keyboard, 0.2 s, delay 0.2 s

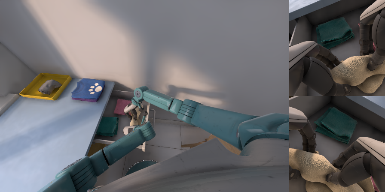R -78 669 289, 21 92 -33, -97 24 8, 6, tips 16 31 126, 22 51 126, 4 52 126. L -72 672 217, 12 93 34, 98 -16 10, 44, tips 15 -17 124, 21 -76 126, 4 -75 126. Base. Head -20 54. Camera 1293, 0 81 58, 100 0 0

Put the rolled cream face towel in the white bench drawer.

R> x6 L> x15 thumb 0 -2 0 index 0 4 0 middle 0 3 0
